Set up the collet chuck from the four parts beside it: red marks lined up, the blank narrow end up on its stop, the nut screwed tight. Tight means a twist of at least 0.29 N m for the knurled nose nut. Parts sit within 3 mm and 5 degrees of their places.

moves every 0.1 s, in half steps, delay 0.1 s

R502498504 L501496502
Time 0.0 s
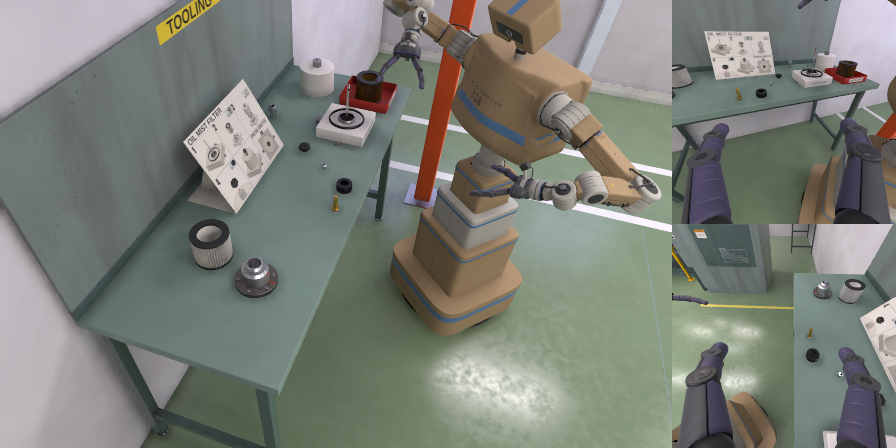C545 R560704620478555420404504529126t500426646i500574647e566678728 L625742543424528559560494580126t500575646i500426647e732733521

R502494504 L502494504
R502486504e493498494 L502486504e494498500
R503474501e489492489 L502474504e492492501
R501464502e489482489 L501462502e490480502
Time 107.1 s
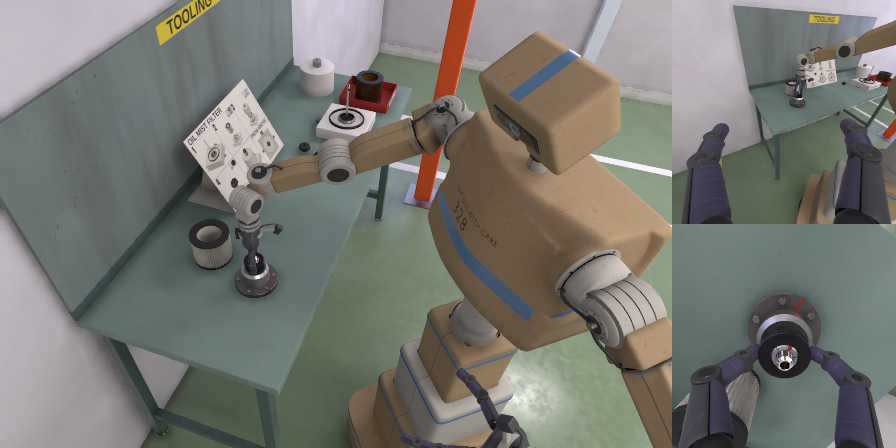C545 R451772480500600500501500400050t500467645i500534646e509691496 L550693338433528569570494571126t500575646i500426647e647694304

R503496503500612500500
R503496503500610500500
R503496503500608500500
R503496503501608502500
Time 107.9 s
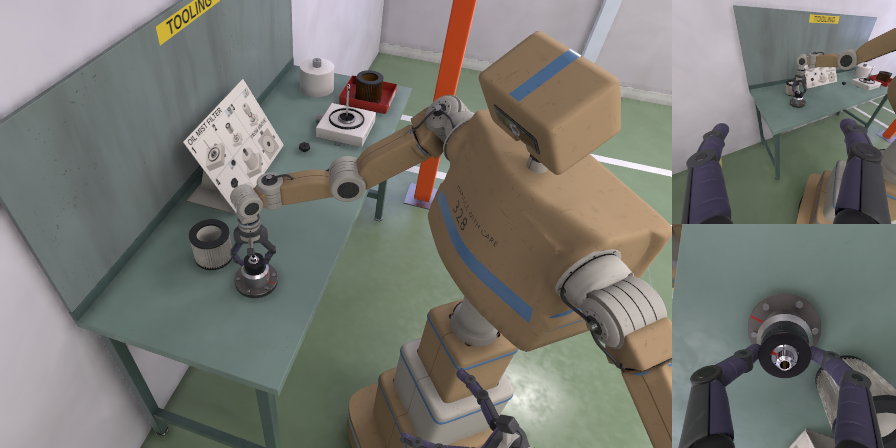C545 R451772480500600499400500500050t500467645i500534646e516702493 L550693338433528569570494571126t500575646i500426647e647694305

R504496505502610499500
R504496505500610500500
R504496505501608502500
R504496505502608499500
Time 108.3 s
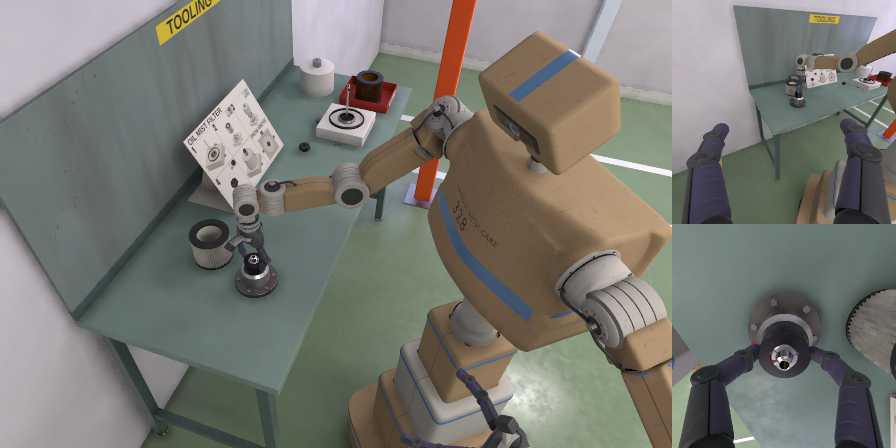C545 R451772480500600499429501571050t500467645i500534646e518705489 L550693338433528569570494571126t500575646i500426647e647694305

R504496505502610499500
R504496505502610499500
R506496504502610499500
R506496504500608500500
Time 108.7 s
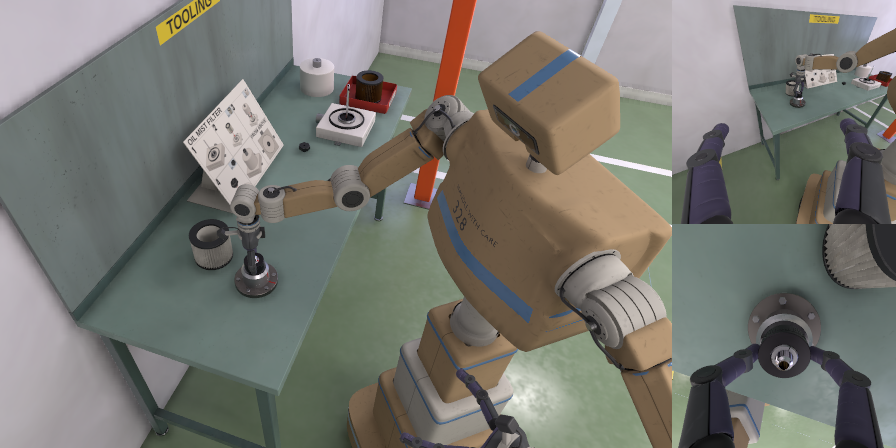C545 R451772480500600500500500600050t500467645i500534646e518704486 L550693338433528569570494571126t500575646i500426647e647694305

R506496504500606500500e487480484
R506496504502610499500
R506496504502612499500
R506496504502612499500
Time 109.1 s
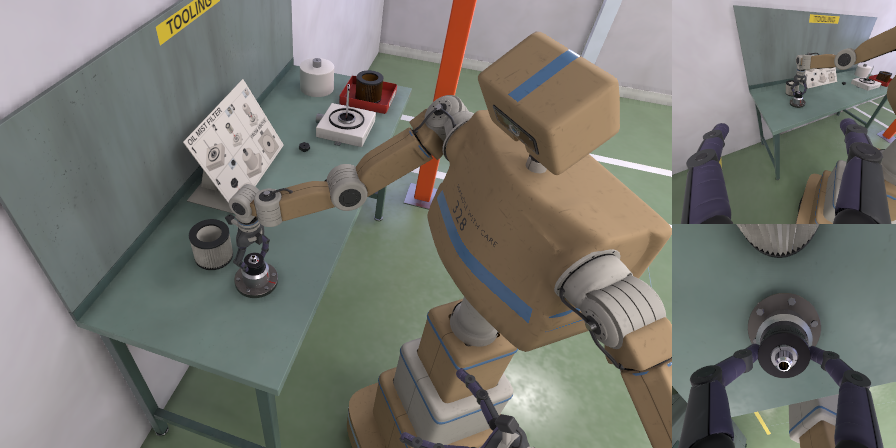C545 R451772480500600499570500572050t500467645i500533646e516700482 L550693338433528569570494571126t500575646i500426647e647694305

R506496504502610499500
R506496504502600499500
R505496502500582500500
R505496502500556500500
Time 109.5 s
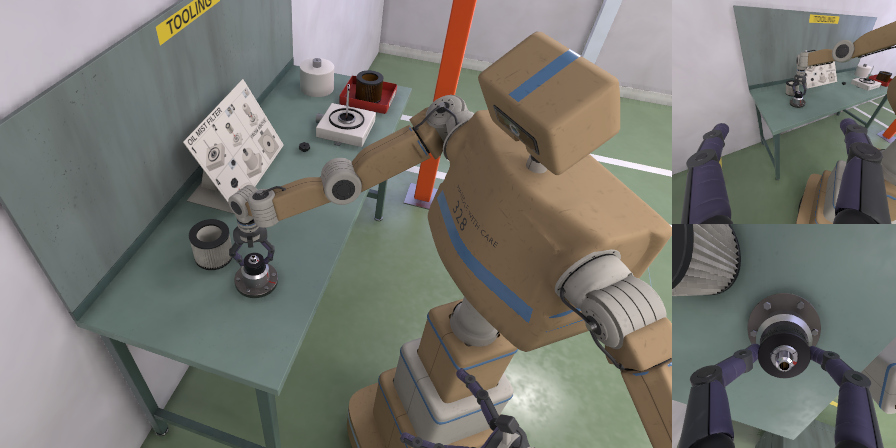C545 R451772480500600500600500507050t500467645i500534646e512693480 L550693338433528569570494571126t500575646i500426647e647694305

R505496502500528500500
hold
hold
hold
R506494500t500519495i500472492
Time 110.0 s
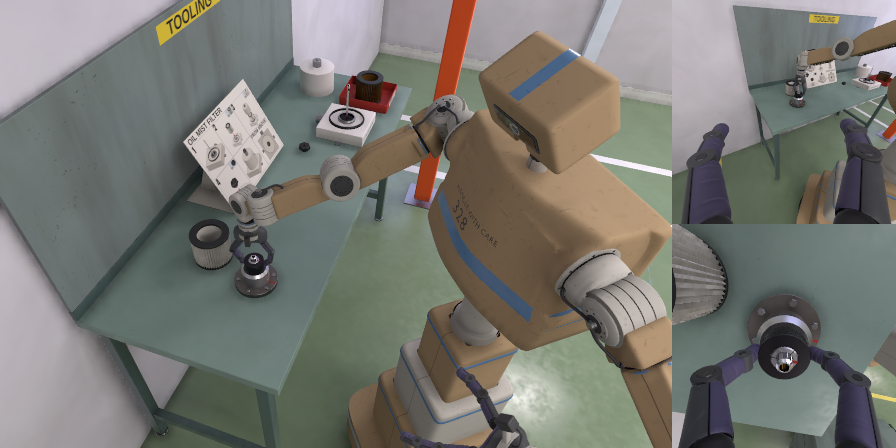C545 R451772480500600500600500491050t500467645i500534646e511691480 L550693338433528569570494571126t500575646i500426647e647694304

Rt500499500i500499500
R506490500t500498500i500502500e501502497
R504486500t500497500i500504500e501502497
R503472503502498504500t500491500i500510500
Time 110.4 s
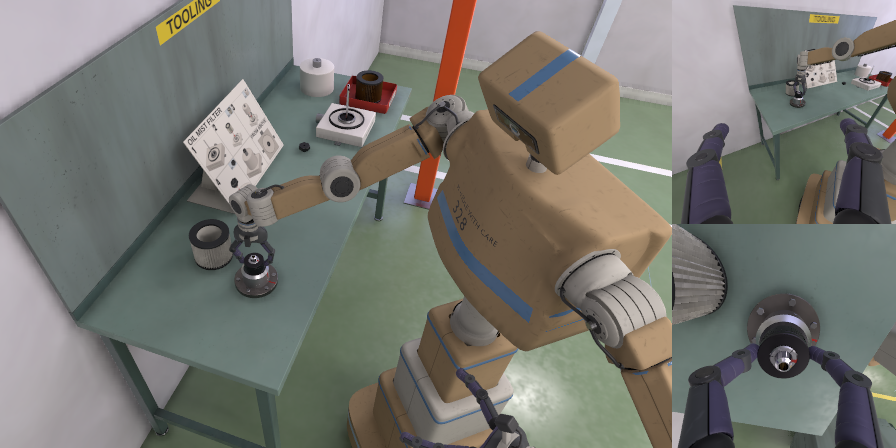C545 R451772480500600500599500490055t500464646i500535646e511691479 L550693338433528569570494571126t500575646i500426647e647694304

R504458505503492507500t500483500i500517500
R504442514503482512500t500486500i500513500
R501432528505474517500t500493500e519536514
R499440548507462527500e530562550
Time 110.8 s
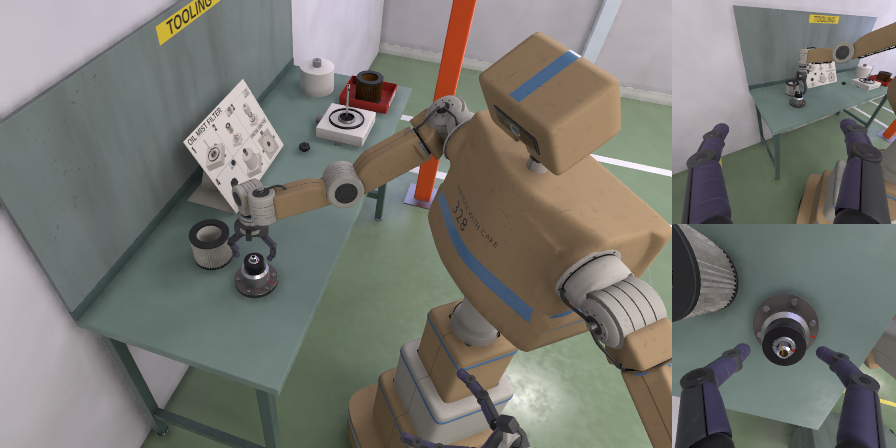C545 R451766480496600500600504493077t500452646i500546647e513695478 L550693338433528569570494571126t500575646i500426647e647694304

R498456562509454531500e544578579
R499462570509448533500e557580585
R499464570508450534500e557562559
R498466568507454532500e550546527
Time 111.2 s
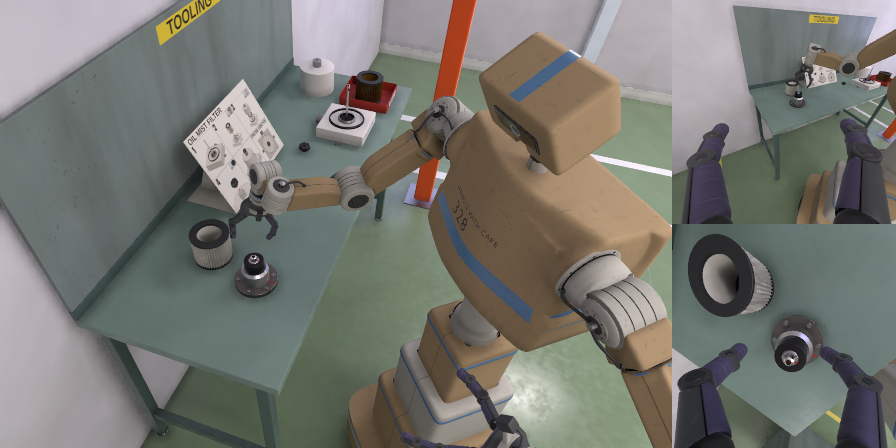C545 R449754491473596501593525525085t500449646i500550646e522709491 L550693338433528569570494571126t500575646i500426647e647694304

R495470561507462527500
R496476547507472521500
R499484533504480516500
R501492519
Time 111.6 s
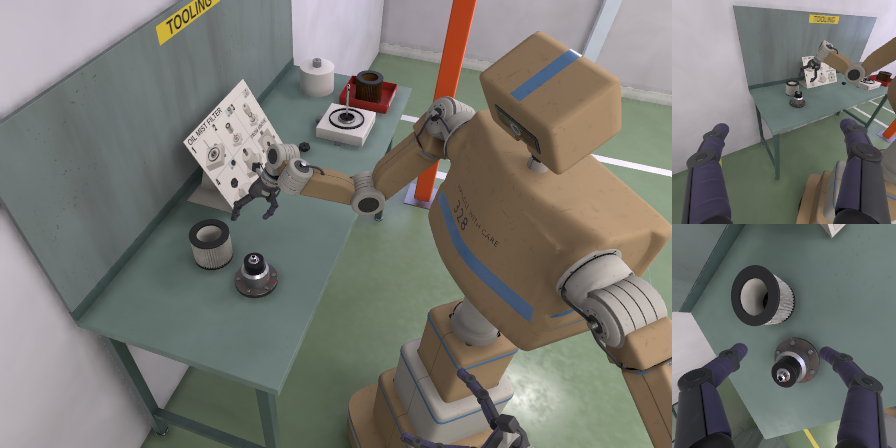C545 R448748503456589495576541550085t500449646i500550646e530716494 L550693338433528569570494571126t500575646i500426647e647694304

R501496508502498504500
hold
hold
hold
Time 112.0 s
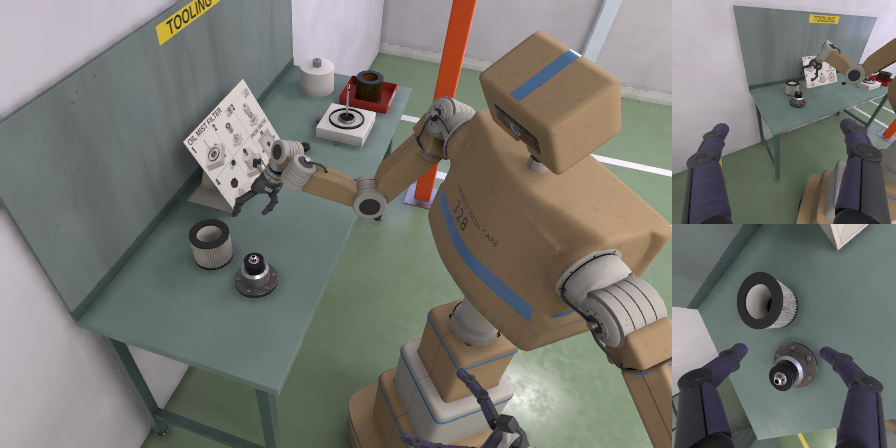C545 R448747505452588494572543554085t500449646i500550646e531717493 L550693338433528569570494571126t500575646i500426647e646694304

hold
R501498502
R499498503
hold
R501498502
hold
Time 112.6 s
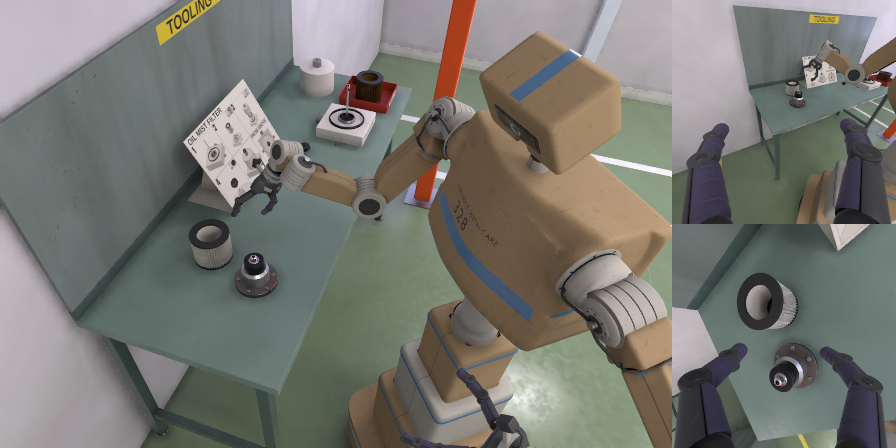C545 R447747505452588494572543554085t500449646i500550646e531717492 L550693338433528569570494571126t500575646i500426647e647694304

hold
hold
hold
hold
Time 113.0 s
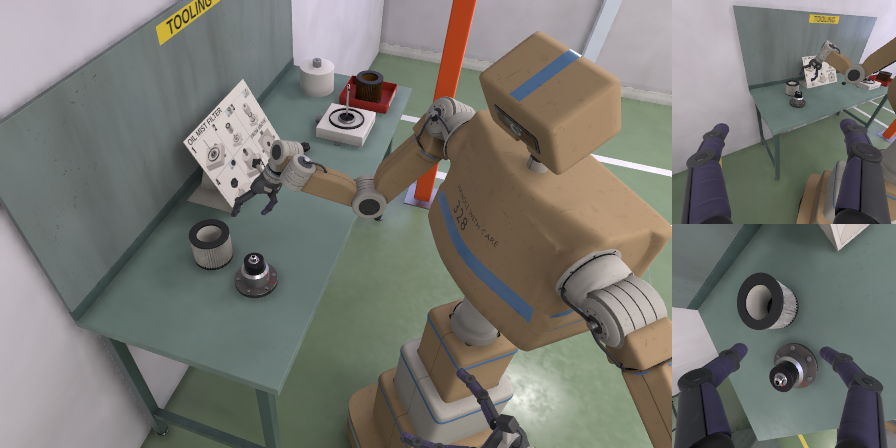C545 R447747505452588494572543554085t500449646i500550646e531717492 L550693338433528569570494571126t500575646i500426647e647694304

hold
hold
hold
hold
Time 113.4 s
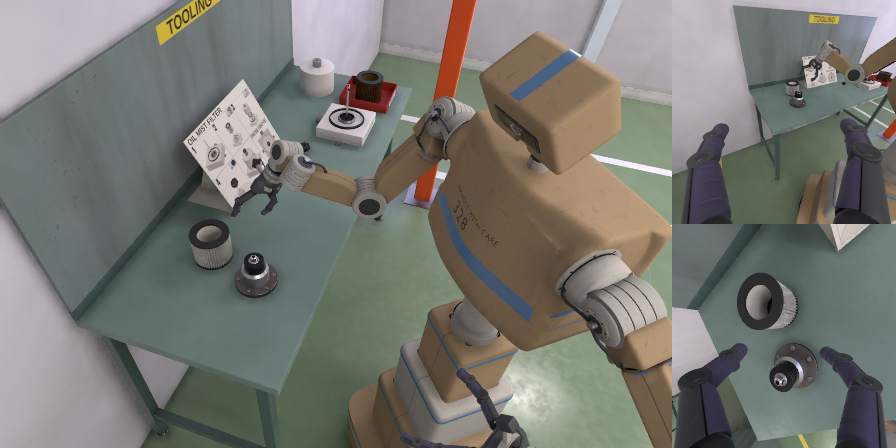C545 R447747505452588494572543554085t500449646i500550646e531717492 L550693338433528569570494571126t500575646i500426647e647694304

done
